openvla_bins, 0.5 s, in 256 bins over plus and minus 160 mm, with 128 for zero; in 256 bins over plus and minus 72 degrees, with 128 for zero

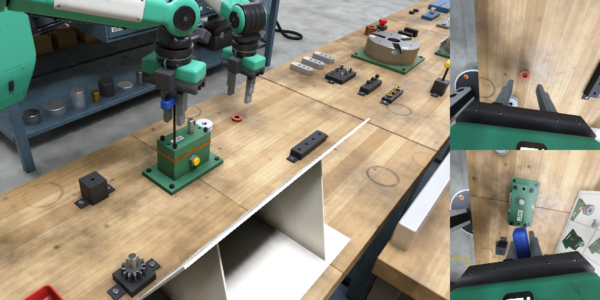R -101 -66 783, -7 81 58, 93 27 -26, 17. L 40 -153 1075, -8 81 58, 75 43 -51, 50. Camera 580, 7 -81 -58

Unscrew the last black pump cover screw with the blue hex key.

128 133 132 127 139 136 0 128 128 128 128 128 128 116
